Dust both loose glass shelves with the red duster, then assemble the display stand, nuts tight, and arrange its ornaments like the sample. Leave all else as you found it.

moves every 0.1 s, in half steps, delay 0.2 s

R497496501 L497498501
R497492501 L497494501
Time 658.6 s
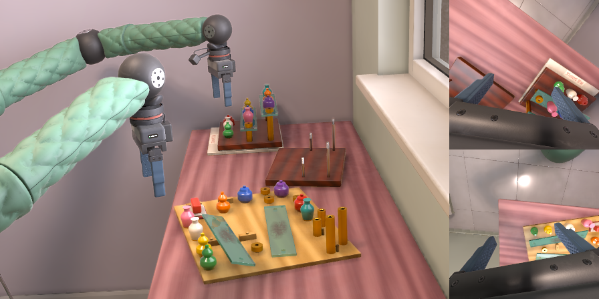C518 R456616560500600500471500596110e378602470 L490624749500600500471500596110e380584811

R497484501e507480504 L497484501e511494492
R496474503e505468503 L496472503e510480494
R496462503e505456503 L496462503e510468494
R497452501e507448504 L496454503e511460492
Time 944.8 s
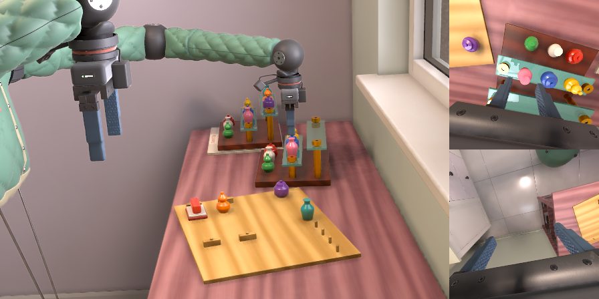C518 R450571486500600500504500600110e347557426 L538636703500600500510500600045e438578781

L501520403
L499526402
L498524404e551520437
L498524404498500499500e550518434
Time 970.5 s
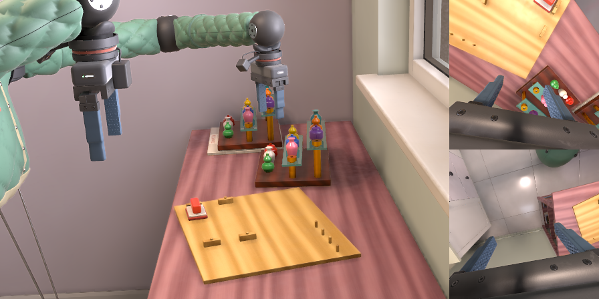C518 R451572486500600500504500600110e347557426 L521614664500600500456500590075e450572768

hold
hold
hold
hold
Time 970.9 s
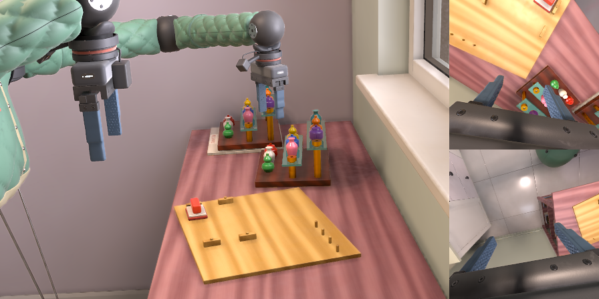C518 R451572486500600500504500600110e347557426 L521614664500600500456500590075e450572768

hold
hold
hold
hold
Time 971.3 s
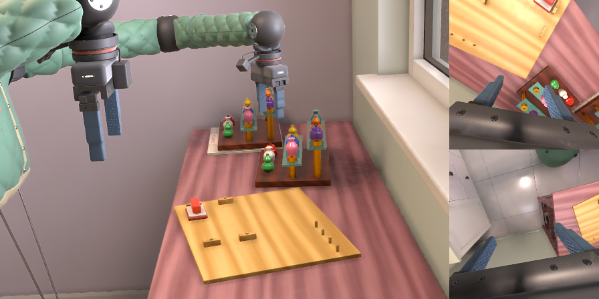C518 R451572486500600500504500600110e347557426 L521614664500600500456500590075e450572768

done
